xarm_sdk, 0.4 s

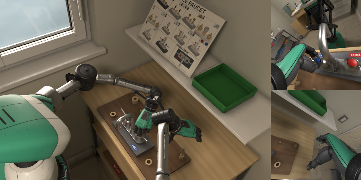R 570 27 327, 0 0 -100, 100 0 0, 96, tips 15 -12 123, 21 106 124, 4 106 125, -13 107 122, -28 104 102. L 471 237 131, -2 5 -100, 71 70 2, 14, tips 16 -30 124, 25 -59 125, 6 -58 125, -10 -42 58, -21 -41 53. Base. Camera 195 -479 1237, 22 65 -73, 95 -31 2
right.set_servo_cartesian([569.8, 27.1, 327.3, -179.9, -0.2, 90.1])
right.set_gripper_position(850)
right.move_thumb(14.9, -12.0, 123.1)
right.move_index(21.1, 105.6, 124.2)
right.move_middle(3.9, 106.3, 125.3)
right.move_ring(-12.5, 106.7, 121.6)
right.move_little(-28.2, 104.4, 102.2)
left.set_servo_cartesian([471.4, 237.0, 130.7, 178.9, -3.1, 134.8])
left.set_gripper_position(121)
left.move_thumb(16.1, -29.7, 124.3)
left.move_index(24.6, -58.9, 125.1)
left.move_middle(5.5, -57.7, 124.9)
left.move_ring(-9.8, -41.9, 57.7)
left.move_little(-21.4, -41.4, 52.5)
base.move(0.0, 0.0, 0.0)

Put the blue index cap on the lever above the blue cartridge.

right.set_servo_cartesian([569.8, 27.2, 327.2, -179.9, -0.2, 90.1])
left.set_servo_cartesian([470.8, 237.4, 131.9, 178.9, -3.2, 134.8])
left.set_gripper_position(153)
left.move_thumb(16.1, -27.1, 124.4)
left.move_index(24.5, -61.4, 125.1)
left.move_middle(5.5, -59.7, 125.0)
left.move_ring(-10.0, -41.4, 57.6)
left.move_little(-20.4, -40.6, 53.2)
